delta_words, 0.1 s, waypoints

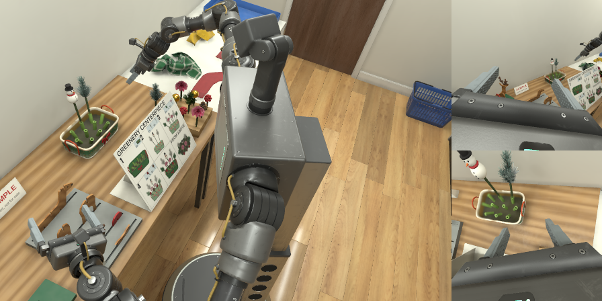R -276 1034 1368, -56 82 -5, 1 7 100, 75. L -275 782 477, -61 7 79, 76 30 57, 110. Base. Camera 1295, 10 72 68, 99 -14 0

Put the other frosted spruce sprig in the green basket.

R right 49 up 6 away 6 tipaway 2 ccw 6 tipleft 5 L left 1 B500500499
